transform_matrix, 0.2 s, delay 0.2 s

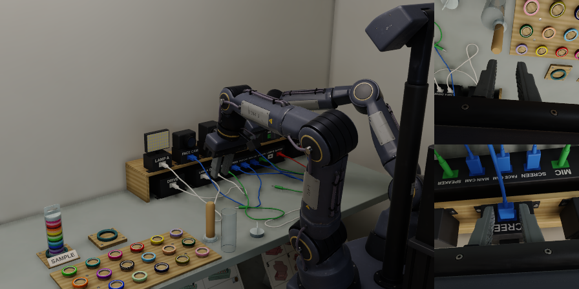R 712 -134 938, 59 0 -81, 0 100 0, 32. L 338 290 1047, 31 -1 -95, 1 100 0, 25. Base. Camera -702 1105 1593, 74 -58 -34, -61 -79 0
right matrix: -0.810 -0.002 0.586 0.712 -0.002 1.000 0.001 -0.134 -0.586 0.000 -0.810 0.938; gripper: 0.032
left matrix: -0.952 0.006 0.307 0.338 0.005 1.000 -0.006 0.290 -0.307 -0.004 -0.952 1.047; gripper: 0.025
base: 0.000 0.000 0.000

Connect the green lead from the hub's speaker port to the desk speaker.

right matrix: -0.809 -0.045 0.586 0.662 -0.036 0.999 0.027 -0.136 -0.586 0.001 -0.810 0.959; gripper: 0.024
left matrix: -0.952 0.006 0.307 0.338 0.004 1.000 -0.007 0.290 -0.307 -0.005 -0.952 1.047
